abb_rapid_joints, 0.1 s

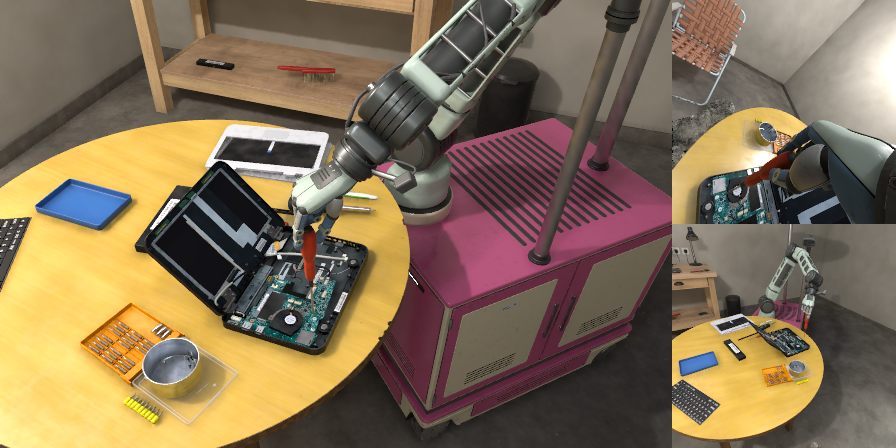R joints 62 -26 93 108 -4 37 42, 693 305 977, 10 -5 -99, 99 -2 10, 3, tips 14 33 104, 16 62 108, 5 34 54, -8 32 49, -18 32 45. Camera 917 861 1523, -32 -68 -66, -91 42 0
MoveAbsJ [61.8,-25.7,92.8,107.6,-4.3,37.5,42.3], vmax, fine, tool0;
g_MoveTo 2.5;
Set_thumb [14.3,33.0,104.0];
Set_index [15.9,62.3,107.8];
Set_middle [4.7,34.0,54.3];
Set_ring [-8.1,31.8,49.4];
Set_little [-17.6,32.0,45.4];

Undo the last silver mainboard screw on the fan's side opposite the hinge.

MoveAbsJ [66.5,-33.4,94.9,103.7,-4.2,47.7,57.0], vmax, fine, tool0;
g_MoveTo 0.0;
Set_thumb [14.8,44.8,99.5];
Set_index [15.9,49.7,105.8];
Set_middle [5.2,33.5,54.5];
Set_ring [-8.3,31.7,49.7];
Set_little [-17.1,32.0,45.4];
